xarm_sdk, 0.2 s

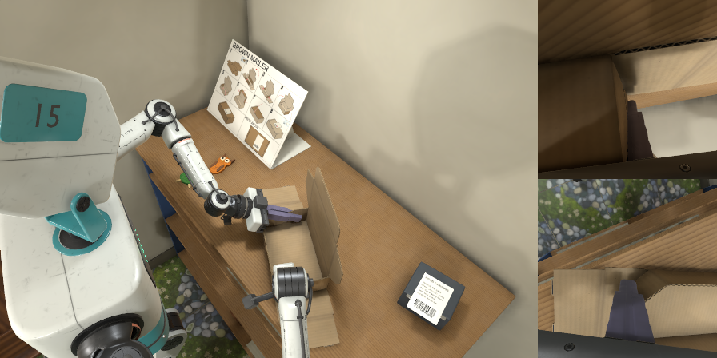R 403 -173 49, 11 22 -97, 35 91 24, 0. L 582 58 32, 84 -30 -45, 33 94 0, 2. Base. Camera 180 -496 979, 32 58 -75, 87 -49 0
right.set_servo_cartesian([403.5, -172.8, 49.4, 166.1, 1.5, 158.8])
right.set_gripper_position(0)
left.set_servo_cartesian([582.0, 57.5, 31.7, -179.8, 63.1, 160.7])
left.set_gripper_position(16)
base.move(0.0, 0.0, 0.0)

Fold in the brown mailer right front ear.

right.set_servo_cartesian([430.0, -158.6, 50.4, 166.1, 1.8, 158.6])
left.set_servo_cartesian([581.7, 57.2, 30.6, -179.3, 62.9, 160.1])
left.set_gripper_position(0)
